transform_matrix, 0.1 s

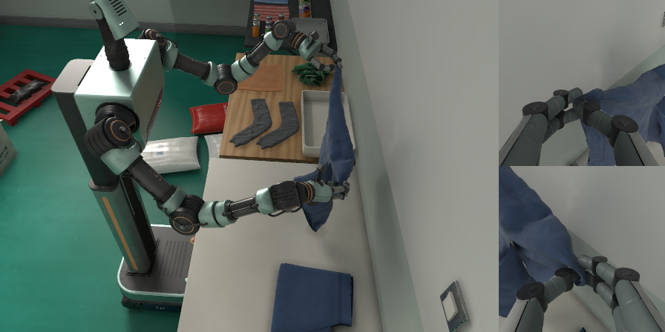R 753 -224 431, 78 50 -38, 62 -71 34, 0, tips 0 -8 146, 12 3 147, -12 4 148. L 742 197 577, 80 -52 -30, -60 -75 -28, 0, tips 0 -2 144, 12 -7 149, -12 -8 142. Base. Camera 507 -972 1336, -4 67 -74, 100 7 1
right matrix: 0.101 0.621 0.778 0.753 0.499 -0.708 0.500 -0.224 0.861 0.337 -0.381 0.431; gripper: 0.000; thumb: 0.000 -0.008 0.146; index: 0.012 0.003 0.147; middle: -0.012 0.004 0.148
left matrix: 0.083 -0.597 0.798 0.742 -0.405 -0.752 -0.521 0.197 0.911 -0.280 -0.304 0.577; gripper: 0.000; thumb: 0.000 -0.002 0.144; index: 0.012 -0.007 0.149; middle: -0.012 -0.008 0.142
base: 0.000 0.000 0.000

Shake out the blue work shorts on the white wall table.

right matrix: 0.102 0.621 0.777 0.752 0.499 -0.708 0.500 -0.224 0.861 0.337 -0.382 0.432; thumb: 0.000 0.023 0.126; index: 0.012 -0.021 0.132; middle: -0.012 -0.024 0.131
left matrix: 0.083 -0.597 0.798 0.742 -0.403 -0.753 -0.521 0.198 0.912 -0.278 -0.303 0.577; thumb: 0.000 -0.027 0.125; index: 0.012 0.024 0.131; middle: -0.012 -0.001 0.139
